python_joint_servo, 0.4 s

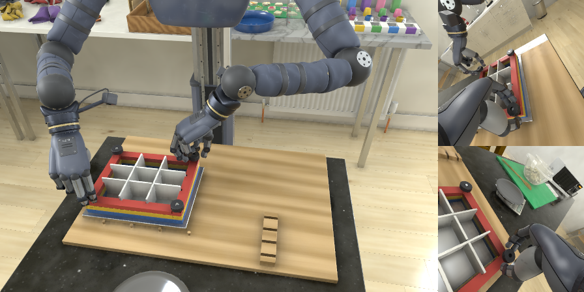R joints 30 30 -35 95 36 -67 7, 577 -164 81, 0 -1 -100, 89 45 0, 30, tips 15 24 125, 23 69 126, 7 69 125, -10 40 61, -22 40 55. L joints 36 35 -58 111 58 -63 -16, 423 39 80, -1 0 -100, -28 96 1, 30, tips 16 -24 124, 24 -68 125, 6 -69 125, -10 -40 60, -22 -40 55. Torso joints 874. Base. Camera 1074 203 635, -77 -12 -62, -14 99 -2
right.servo_j([0.523, 0.529, -0.611, 1.666, 0.635, -1.166, 0.130])
right.gripper.move(0.030)
right.move_thumb(0.015, 0.024, 0.125)
right.move_index(0.023, 0.069, 0.126)
right.move_middle(0.007, 0.069, 0.125)
right.move_ring(-0.010, 0.040, 0.061)
right.move_little(-0.022, 0.040, 0.055)
left.servo_j([0.623, 0.616, -1.019, 1.933, 1.019, -1.100, -0.272])
left.gripper.move(0.030)
left.move_thumb(0.016, -0.024, 0.124)
left.move_index(0.024, -0.068, 0.125)
left.move_middle(0.006, -0.069, 0.125)
left.move_ring(-0.010, -0.040, 0.060)
left.move_little(-0.022, -0.040, 0.055)
torso.move(0.874)
base.move(0.000, 0.000, 0.000)

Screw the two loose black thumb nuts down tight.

right.servo_j([0.767, 0.551, -0.752, 1.297, 1.368, -1.250, -0.968])
right.move_thumb(0.015, 0.025, 0.125)
right.move_middle(0.007, 0.068, 0.125)
right.move_ring(-0.010, 0.040, 0.064)
right.move_little(-0.021, 0.039, 0.059)
left.servo_j([0.378, 0.463, -0.923, 2.112, 0.241, -1.385, 0.615])
left.move_thumb(0.015, -0.024, 0.124)
left.move_ring(-0.010, -0.040, 0.065)
left.move_little(-0.022, -0.040, 0.057)
